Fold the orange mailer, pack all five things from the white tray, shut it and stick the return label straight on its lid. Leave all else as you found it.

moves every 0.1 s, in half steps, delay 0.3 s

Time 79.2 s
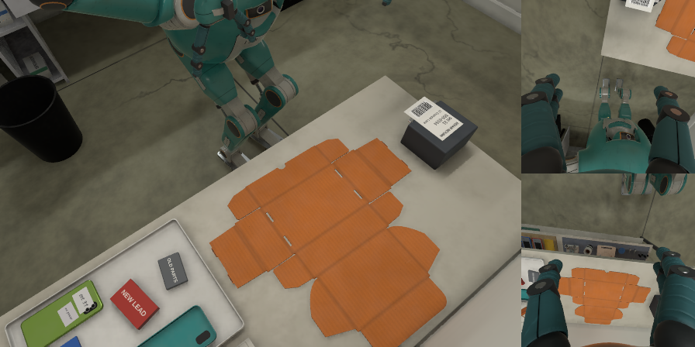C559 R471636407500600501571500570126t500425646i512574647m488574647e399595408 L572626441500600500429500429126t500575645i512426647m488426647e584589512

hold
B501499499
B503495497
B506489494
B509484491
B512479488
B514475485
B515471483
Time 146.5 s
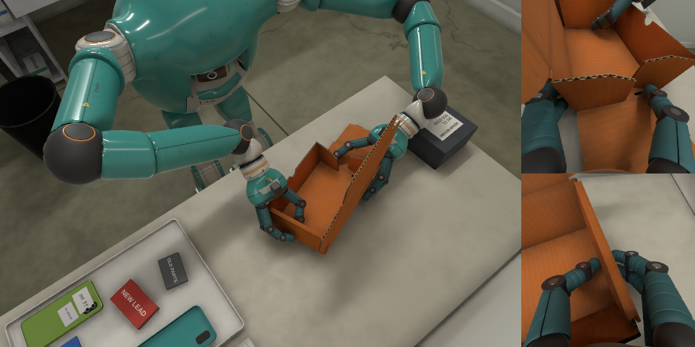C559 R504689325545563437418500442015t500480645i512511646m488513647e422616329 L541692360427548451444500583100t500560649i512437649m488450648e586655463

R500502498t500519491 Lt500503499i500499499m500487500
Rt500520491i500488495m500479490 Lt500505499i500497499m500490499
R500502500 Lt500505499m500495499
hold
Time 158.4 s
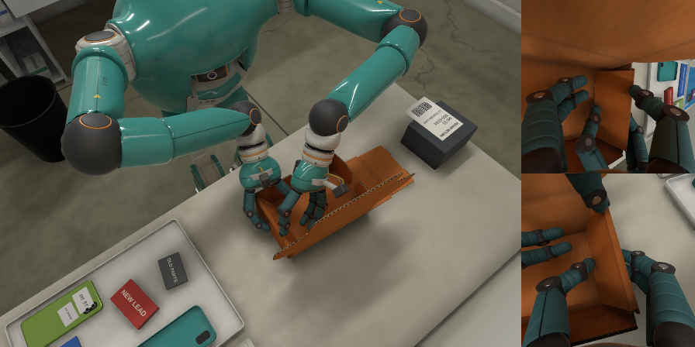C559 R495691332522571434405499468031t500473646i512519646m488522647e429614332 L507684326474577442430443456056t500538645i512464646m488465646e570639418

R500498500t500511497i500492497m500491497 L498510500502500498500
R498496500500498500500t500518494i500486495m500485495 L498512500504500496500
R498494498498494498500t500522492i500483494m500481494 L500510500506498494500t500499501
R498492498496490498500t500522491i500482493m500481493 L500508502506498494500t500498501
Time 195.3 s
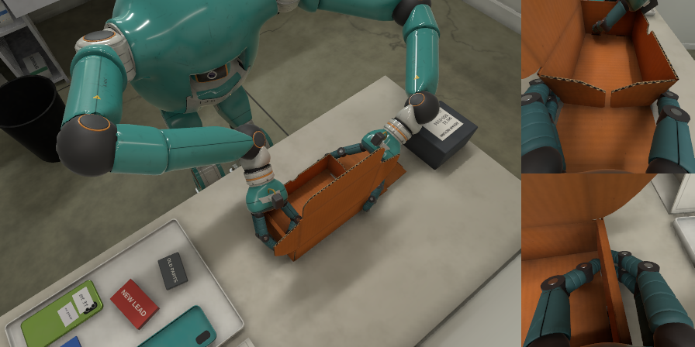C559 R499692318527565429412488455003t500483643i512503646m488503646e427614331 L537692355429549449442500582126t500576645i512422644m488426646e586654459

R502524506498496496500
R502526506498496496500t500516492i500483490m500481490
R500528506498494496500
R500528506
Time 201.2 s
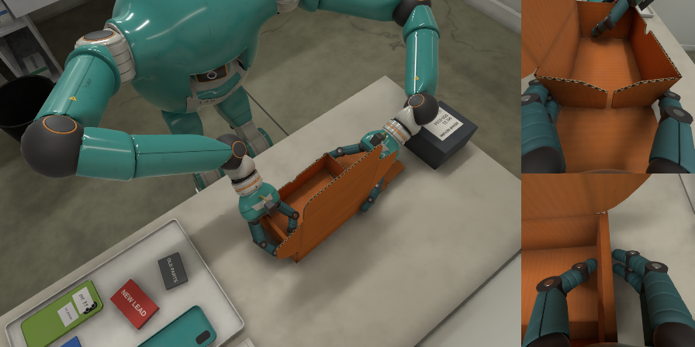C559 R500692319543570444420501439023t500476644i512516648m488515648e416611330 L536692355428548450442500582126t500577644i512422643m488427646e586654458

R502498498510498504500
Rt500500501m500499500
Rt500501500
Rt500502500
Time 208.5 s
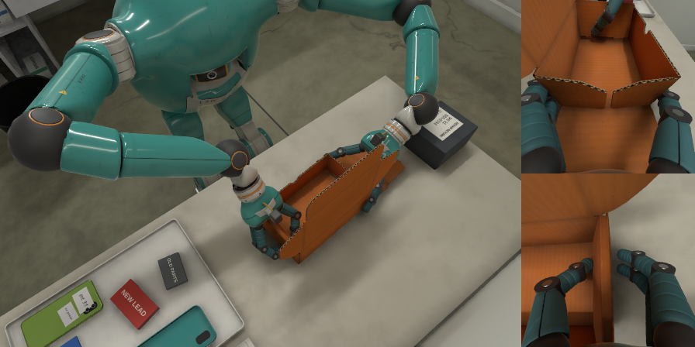C559 R501691319542580456423505437032t500471645i512520647m488520646e413608331 L537692355429548449442500581126t500576645i512420643m488426646e586654459

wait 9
Rt500501499
hold
hold
hold
Rt500501500
hold
hold
hold
hold
hold
hold
Rt500501501
hold
hold
R500500500502500500500t500502500i500498500m500499501
R502500500t500501500i500494500m500496501
R504500502502500500500m500495500
Ri500494500m500494500e502494502
R502500502502500498500i500494500m500494500
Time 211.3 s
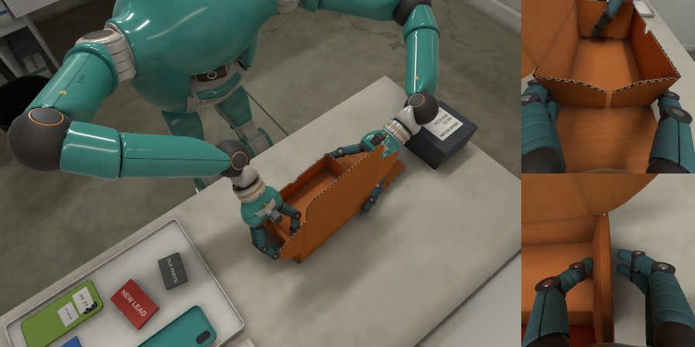C559 R501691319542580457423506437032t500471646i512520647m488520647e413608331 L537692355429548449442500581126t500576645i512420643m488426646e586654459

R502500502502500498500i500494500m500494500
R502500504504500500500t500506498i500496498m500496498
Rt500516495i500490495m500490495
R504500504500498502500t500525491i500484492m500483492
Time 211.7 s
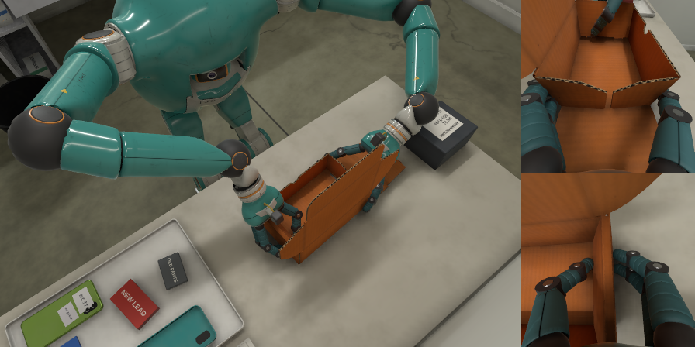C559 R502691319542580458423508437026t500471646i512513648m488514648e413608331 L537692355429548449442500581126t500576645i512420643m488426646e586654459

R502500504498498502500t500523491i500481491m500480491
R502500504496498504500t500516494i500480491m500479491
R502502504496500504500i500480491m500479490
R502502504496500504500m500480491
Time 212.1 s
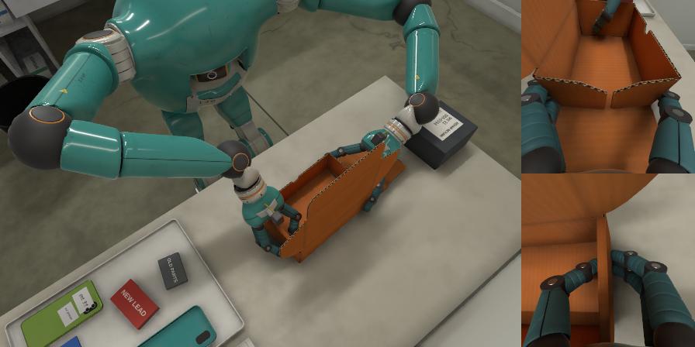C559 R501691319541581458423507437006t500486642i512509645m488509645e413608331 L537692355429548449442500581126t500576644i512420643m488426646e586654459

R502500504496498504500
R502502504496498504500i500482491m500482491
R502502504496500504500t500514494
R502502504496500506500
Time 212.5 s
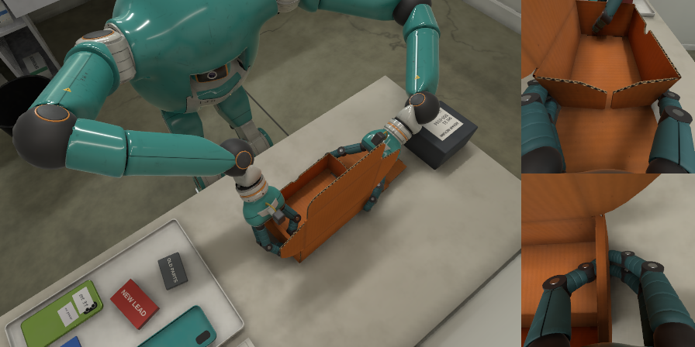C559 R501692319539581455422502437004t500486642i512506645m488507645e415608331 L537692355429548449442500581126t500576644i512420643m488426646e586654459

R502504504496498506500
R502506504494498508500
R502506504492500512500
R502508504490500514500e538492511
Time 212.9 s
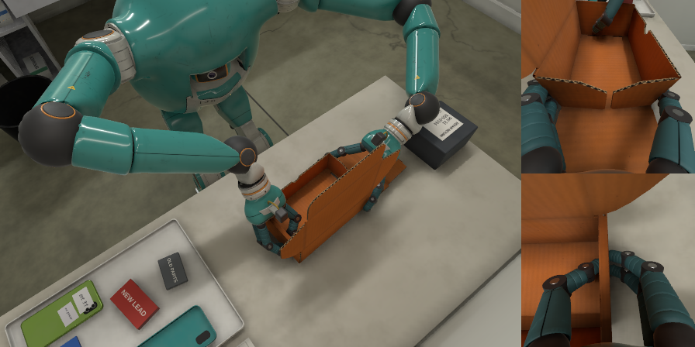C559 R501692319535581453422497437004t500486642i512507645m488506645e418607332 L537692355429548449442500581126t500576645i512420643m488426646e586654459

R502510506488498514500e540490513
R502510506488498514500t500512495i500480489
R502512504490500514500
R502514504490500516500
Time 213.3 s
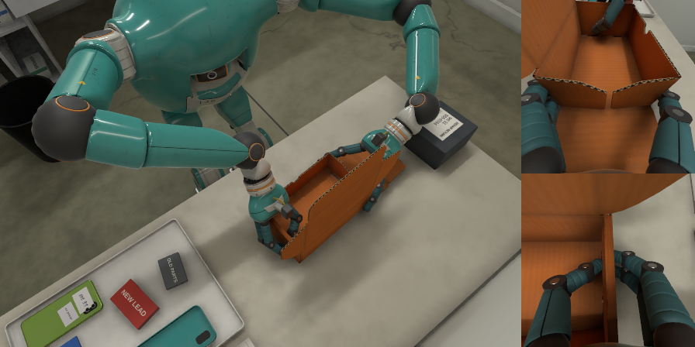C559 R501692319528580446423485438003t500486642i512507646m488506645e425605334 L537692355428548449442499581126t500576645i512420643m488426646e586654459

R500516504490498516500
R500516504494498510500t500511497i500477488
hold
hold
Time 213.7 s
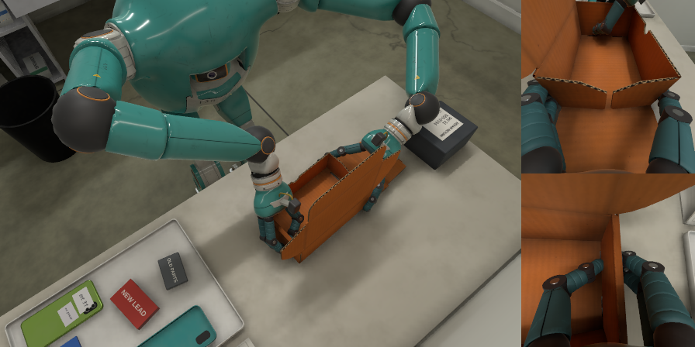C559 R501692319521578441425474439003t500487641i512509646m488505645e430604336 L537692355428548449442499581126t500576645i512420643m488426646e586654459

Lt500483506i500506503m500519506
Lt500479507i500508504m500521506
Rt500510497i500476487 Lm500522506
Li500507503
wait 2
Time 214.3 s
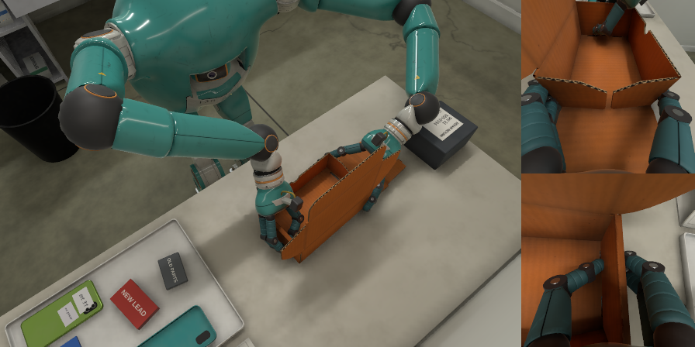C559 R501692319520577439425471440003t500487642i512509646m488506645e432604336 L537692355428548449442499581126t500576645i512421643m488426646e586654459

R498512502504498500500t500505499i500487494m500491496
R498508502508498496500t500501500i500499500m500499500
R498504502508498494500t500499500i500501500m500501500 Lt500478506i500505502
R498500500508500492500t500497500i500502500m500502500
R498500500508500488500t500496500i500503499m500503499
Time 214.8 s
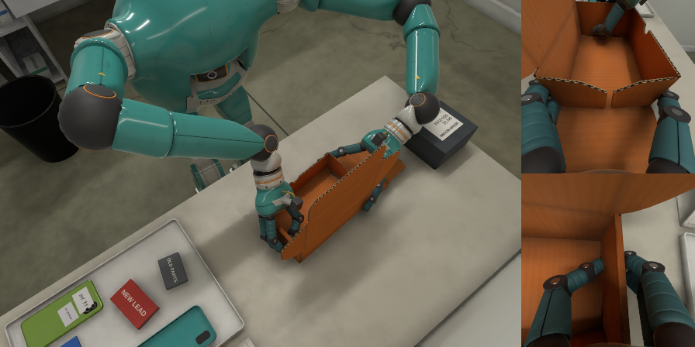C559 R501692319521578440425473439004t500487642i512509646m488506645e430604336 L537692356428548449442499581126t500576645i512421644m488426646e586654459

R498498500508498484500
R496498498508498482500t500498500i500502500 Lm500523506
R496498498508500482500t500499500i500501500m500500499
R496496498506500482500
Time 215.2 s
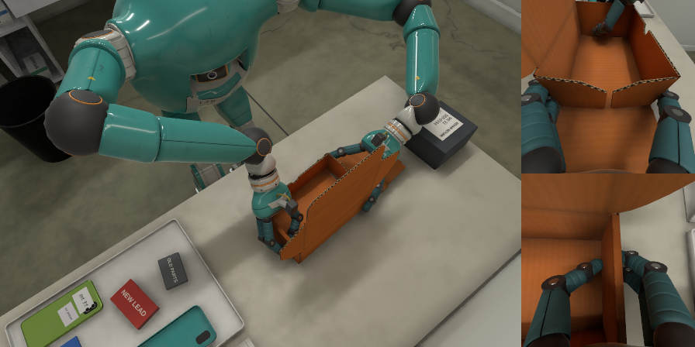C559 R501692319526579444424481438010t500484642i512513647m488510646e426605334 L537692355428548449442499582126t500576645i512421643m488426646e586654458

R498496496506500484500
R504498492504500488500
R510502488500500494500t500501499e502502500
R512502486498500498500
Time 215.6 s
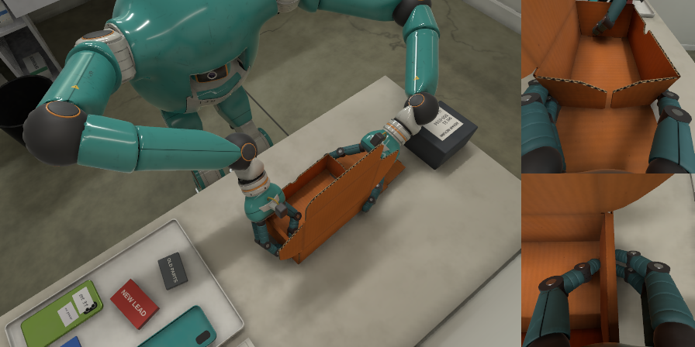C559 R501691319538577449423497437015t500481643i512514646m488511645e416608331 L537692355429548449442500582126t500575645i512421643m488426646e586654458

R512500484496500498500
R512502484
R512504486498500498500
R508502492t500502500
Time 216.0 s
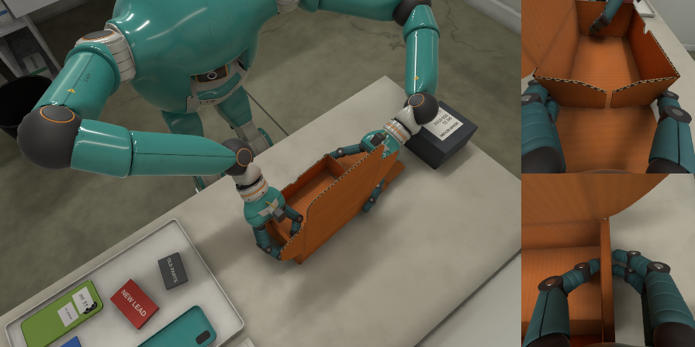C559 R502691317541576450423500437015t500481642i512514646m488511645e417608331 L537692355429548449442500581126t500575645i512421643m488426646e586654459

hold
hold
hold
Lt500482506m500521506
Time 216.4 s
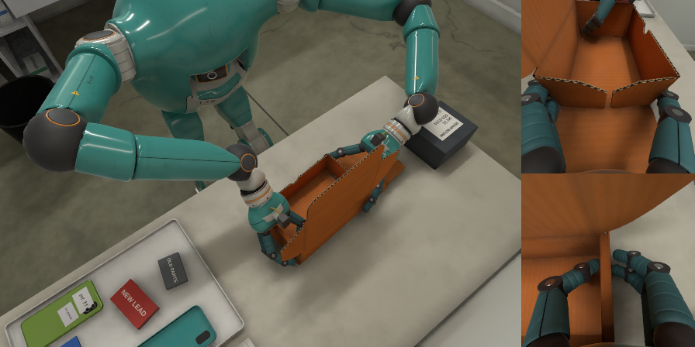C559 R505692314542574448423500437014t500482642i512514646m488511645e418609331 L537692355429548449442500581126t500575645i512421643m488426646e586654459

Lt500484505i500504502m500518505
Lt500486505m500516505
Rm500499501 Lt500487505m500515505
Li500504502m500514505
Lt500488505i500503502
Rm500500499 Lt500488504m500513504
R500500500494500496500 Lt500489504
R498500502490500492500
R498500502488500490500
R500500504488500490500m500499500
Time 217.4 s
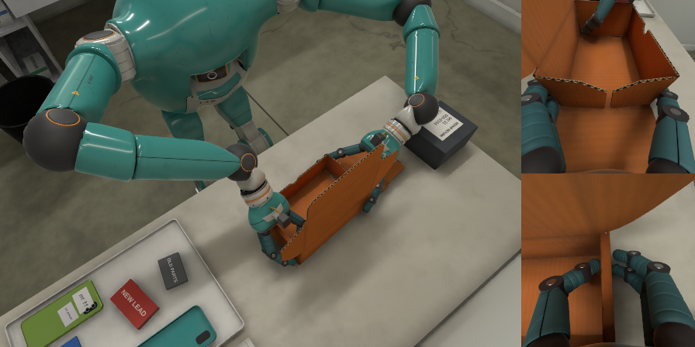C559 R505692314543574448422500437014t500482642i512514646m488511646e418609331 L537692355429548449442500581126t500576645i512419643m488425646e586654459

R500504502490500492500
R500512502494500494500 Lm500512504
R500518502496500496500
R498526502496500496500t500501499
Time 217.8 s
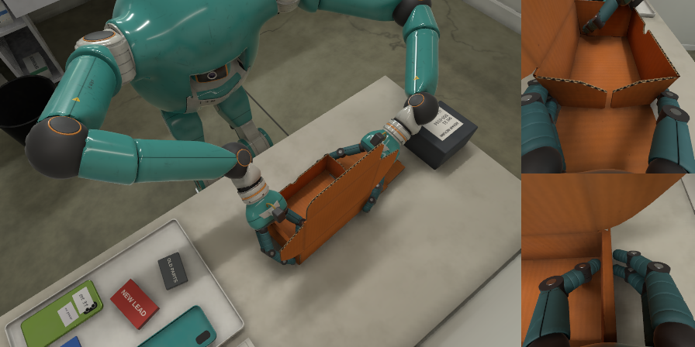C559 R505691314547566442423500437014t500482642i512514646m488512645e417612330 L537692355429548449442500581126t500576645i512419643m488425646e586654459

R498530502494500494500m500498500
R496536502492500494500
Re512524494
R494536502m500497499
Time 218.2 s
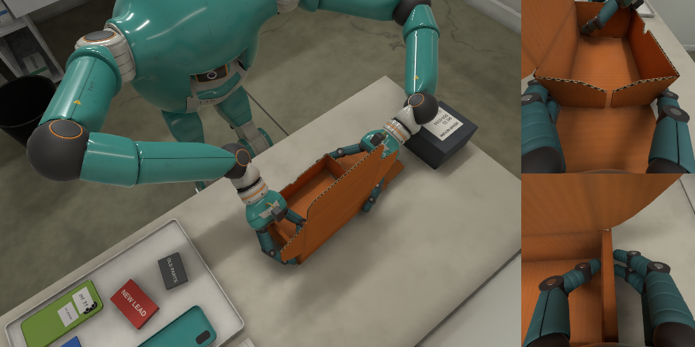C559 R505692314549564441423501436014t500482642i512514646m488512646e417614329 L536692355429548449442500581126t500576645i512419643m488425646e586654459

Rm500496499
Rt500501500
Rt500493504i500496500m500500501
Rm500501500
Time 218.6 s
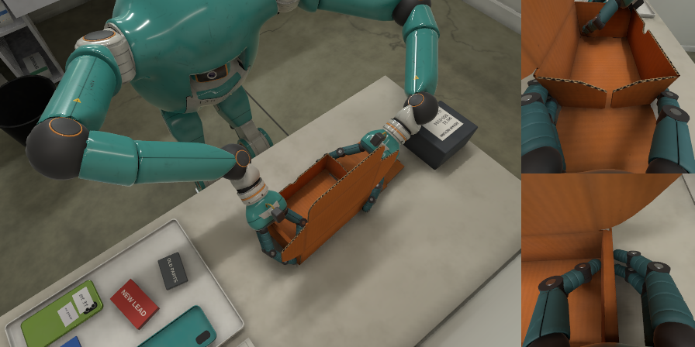C559 R505692315549565442423502436014t500482642i512514646m488513646e417613329 L536692355429548449442499581126t500576645i512419643m488425646e586654459

Ri500495500m500501500
R494534500t500503500i500497499m500496499
Rt500514495i500490495m500488496
Rt500523490i500483491m500482492
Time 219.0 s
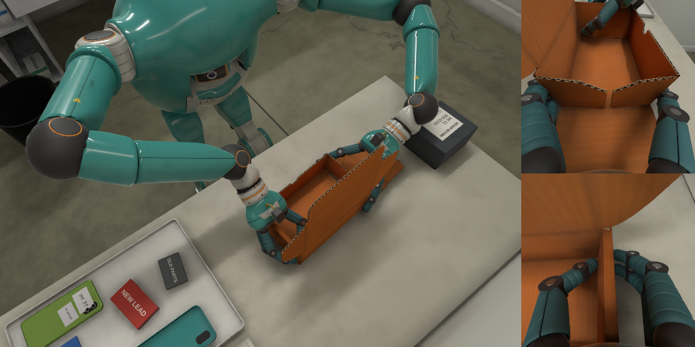C559 R505692315549565443423502436020t500477645i512513647m488514647e417613329 L536692355429548449442499581126t500576645i512419643m488425646e586654459

Rt500522490i500482491m500481491
Rt500518492i500481492m500481492
hold
R494534500
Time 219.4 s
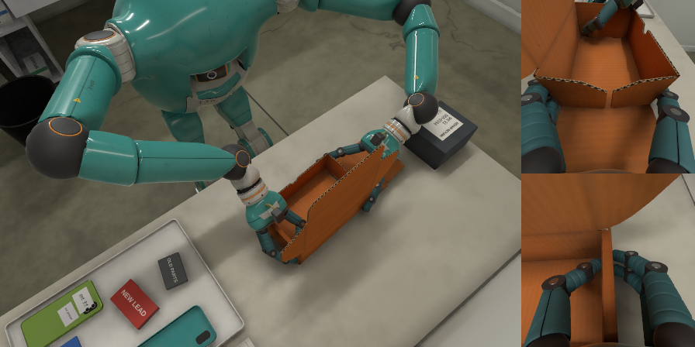C559 R505692314549565442423501436010t500484643i512511646m488511646e417613329 L536692355429548449442499581126t500576645i512419643m488425646e586654459

Rm500481491
R494534500
hold
R492534500
hold
R492536500
R492538500488500492500
R492540500
R492542500488502492500
R492546498488502492500
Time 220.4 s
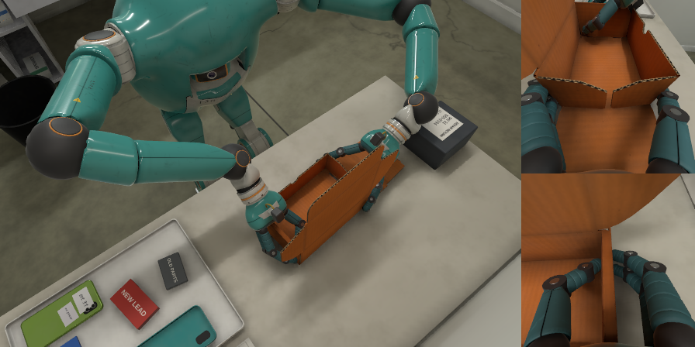C559 R505692314549565442423501436009t500485643i512510646m488510646e417613329 L536692355429548449442500581126t500576645i512419643m488425646e586654459

R490548498488502492500
hold
hold
hold
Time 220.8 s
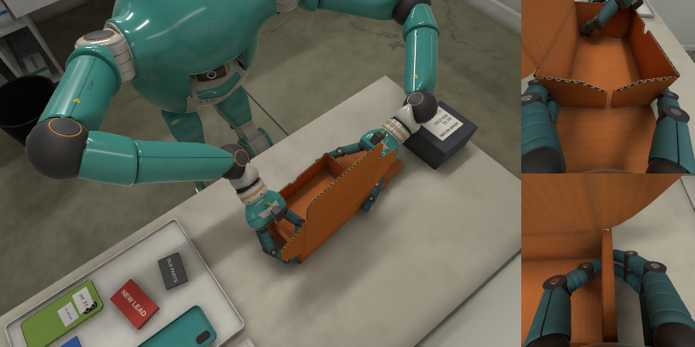C559 R505691315551563441424500435009t500485643i512511646m488510646e417613329 L536692356429548448441500581126t500576645i512419643m488425646e586654459

R490548498494506494500
R490546498
R490542498494506494500
R490540498
R492536498492502494500
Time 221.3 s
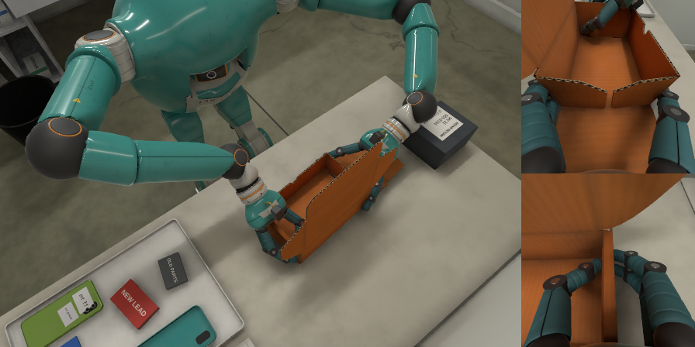C559 R505691315550564441424500435009t500485643i512511647m488510646e417613329 L536692356429548448441501581126t500577645i512420643m488426646e586654459

R492534498492502496500
R492532498
hold
hold
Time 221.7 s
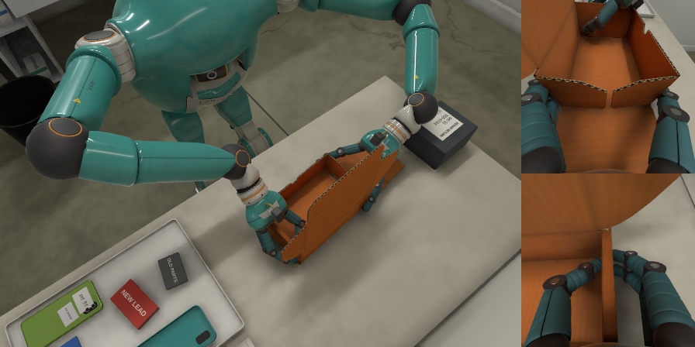C559 R505692314549565442423501436009t500485643i512511646m488510646e417613329 L536692355429548449441500581126t500577645i512420643m488426646e586654459

R494522498494500498500
R496514498496500500500
R498504500496500500500t500517492i500482491m500481491
R498496502500498500500m500482492
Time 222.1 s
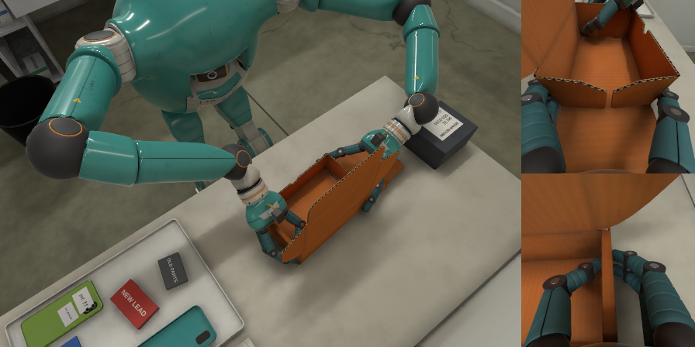C559 R505692314548566442423501437008t500485643i512510646m488510646e417613329 L537692355428548449442499581126t500577645i512420643m488426646e586654458

R500496502
Ri500483492
hold
R500500502500500500500
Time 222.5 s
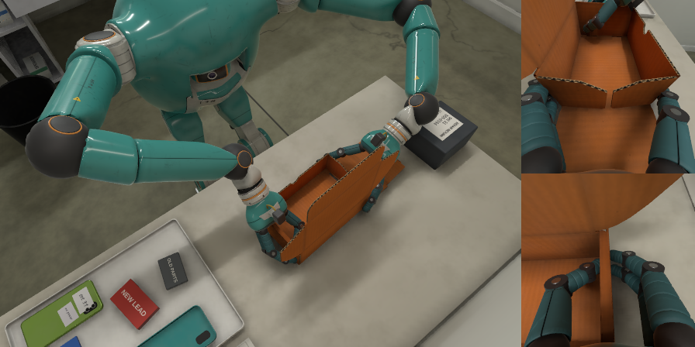C559 R504692314546568443422500437004t500487643i512508646m488508646e417612330 L537692355428548449442500581126t500577645i512420643m488426646e586654459

hold
hold
hold
R502502502498500498500
R502504504496500496500
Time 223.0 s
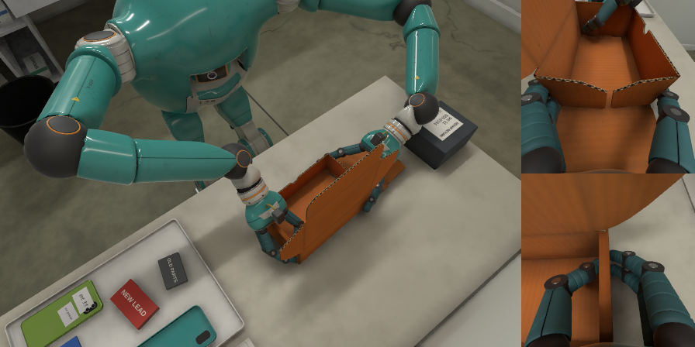C559 R504692314547568443423500437004t500487643i512508646m488507646e417612330 L537692355429548449442500582126t500577645i512420643m488426646e586654459

R502510504496498496500
R500514504496498496500
R500518502496500496500
R500524502496500496500e510518496
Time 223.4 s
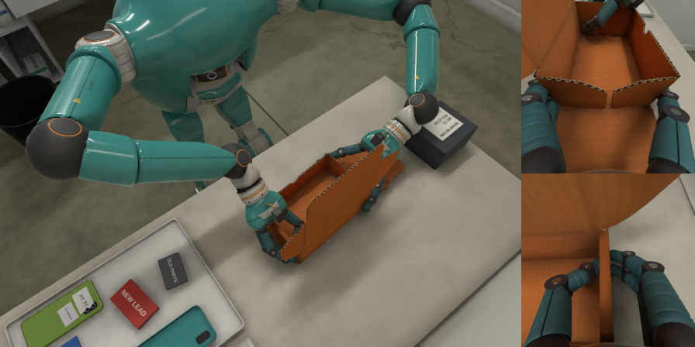C559 R505692314548565441423500437004t500487643i512508646m488508646e417613329 L537692355429548449442500581126t500577645i512420643m488426646e586654459

R498530502494500494500e514524496
R498534502490500494500
hold
hold
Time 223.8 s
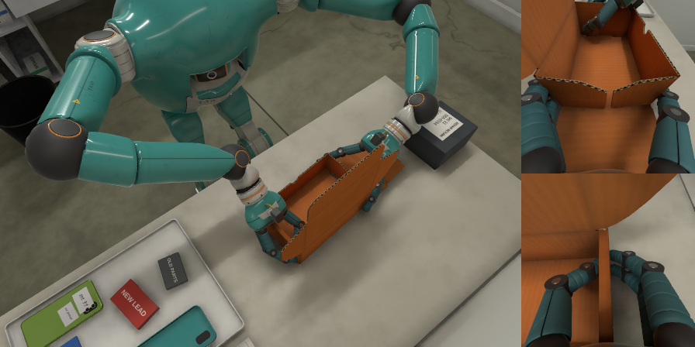C559 R505692314549565442423501436004t500487643i512508646m488508646e417613329 L537692355429548449442500581126t500577645i512420643m488426646e586654459

hold
Rt500515493i500484492m500483492
Rt500512494i500486493m500486493
Rt500510496i500488495m500487494
Rt500509497i500489495m500488495
Rt500508497m500489495
Rt500507498i500490496m500490496
Ri500491496
Rt500506498m500491496
hold
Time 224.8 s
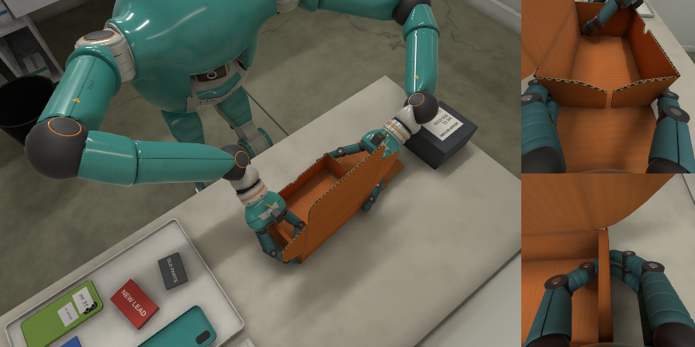C559 R505692314549566443423501436005t500487643i512508646m488508646e417613329 L537692356429548449441499581126t500577645i512420643m488426646e586654459

R496524500492502498500i500491496
R498514500496502502500
R498504500498502502500t500505498i500492497
R500496500500500502500
R500494500
R500496500498500500500
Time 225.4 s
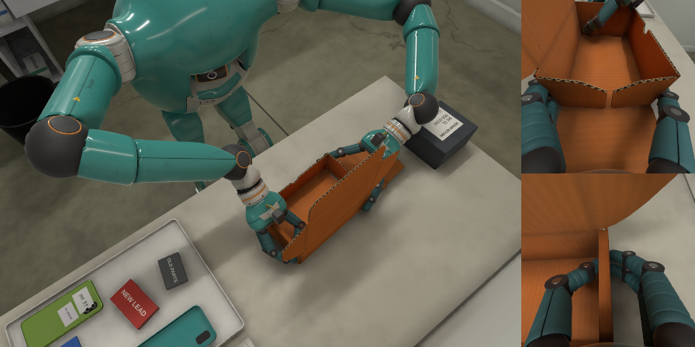C559 R505692314547568444423501436005t500486643i512508646m488508646e417612330 L537692355429548449442499581126t500577645i512420643m488426646e586654459

hold
hold
R502500502t500504498i500494497m500494497
Rt500501499i500498499m500498499
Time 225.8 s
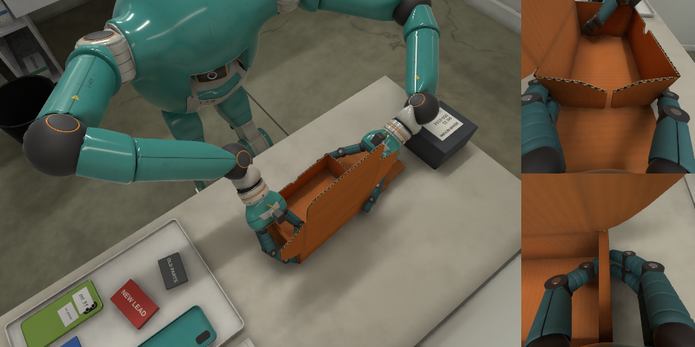C559 R504692314546569444423500436005t500486643i512508646m488508646e417611330 L537692355429548449442500581126t500577645i512420643m488426646e586654459

Rt500499500i500501500m500501500
Rt500498500i500502500m500502500
Rt500497500i500503500m500503500
Rt500497500
hold
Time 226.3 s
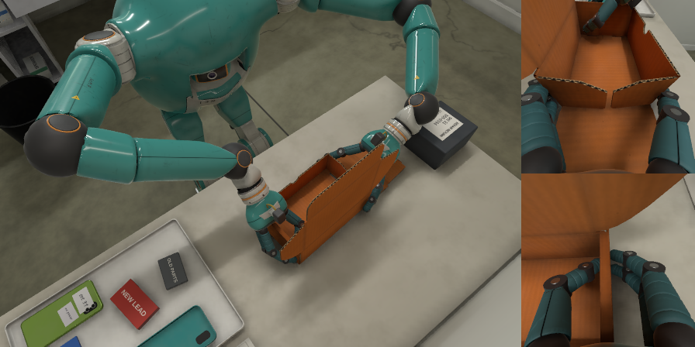C559 R505691314546568444423500436009t500485643i512511647m488510647e417611330 L537692355429548449442500581126t500577645i512420643m488426646e586654459

Rt500499500i500501499
Rt500499500
hold
hold
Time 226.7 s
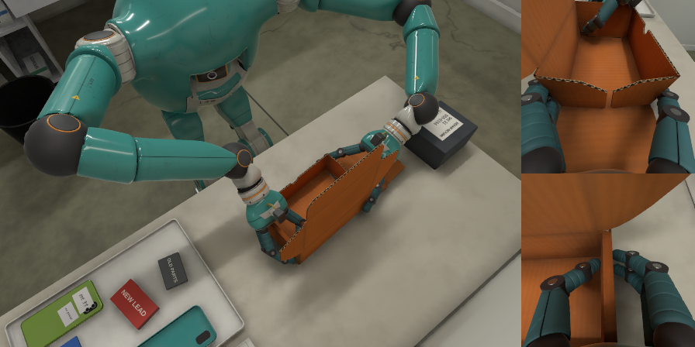C559 R505691315546568444423500436014t500481644i512513647m488513647e417611330 L537692355429548449442500581126t500577645i512420643m488426646e586654459

hold
Rt500501500i500500501 Lt500491503m500510503
Lt500492503m500509503
Li500503501m500508503
Rt500502500i500499500 Lt500493503
hold
Lm500507503
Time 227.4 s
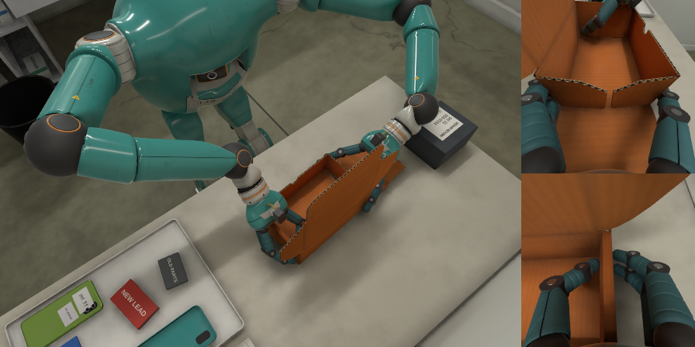C559 R505691315546568444423500436016t500481644i512514646m488513647e417611330 L537692355429548449442500581126t500577645i512420643m488426646e586654459

Lt500494502
hold
hold
Lt500497501i500501500m500504501
Lt500500501i500500501m500500499
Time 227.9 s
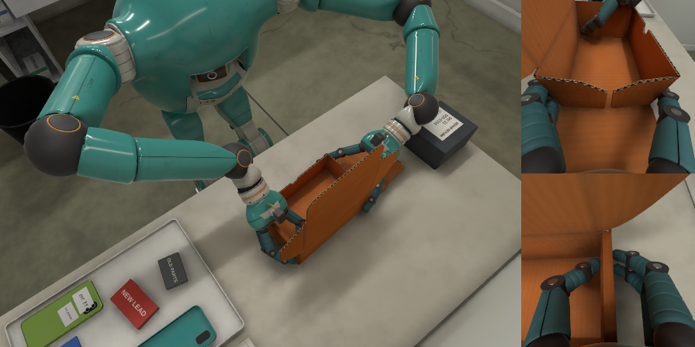C559 R505691315546568444423500436014t500482644i512513646m488513647e417611330 L537692355429548449442500581126t500577644i512420643m488425646e586654459

Lt500502499i500498499m500498499
Lt500502499i500497498m500497499
hold
Rt500501499
hold
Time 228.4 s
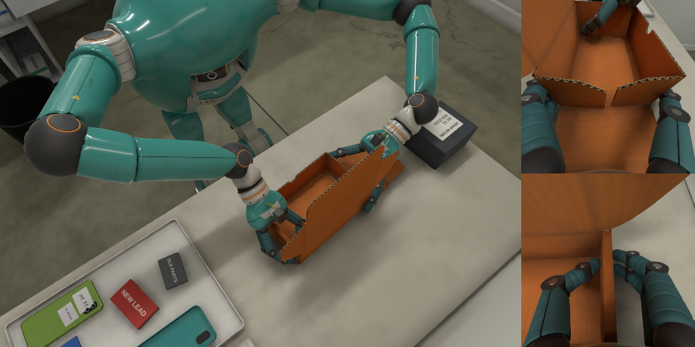C559 R505691315546568444423500436014t500481644i512513646m488513647e417611330 L537692355429548449442500581126t500581643i512417642m488423645e586654459

Li500502501m500501500
Lt500498501
Li500503502
Lt500497501
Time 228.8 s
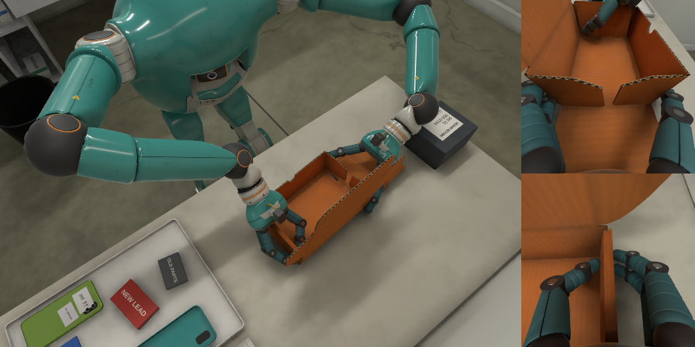C559 R505691314546568444423500436015t500481644i512513646m488513647e417611330 L537692355429548449442500581126t500582642i512415640m488421644e586654459

hold
Rt500502500 Lt500497501i500504502
Lt500497501
Lt500498501m500499500
Lt500496502i500505502m500502501
Lt500492503i500507503m500505502
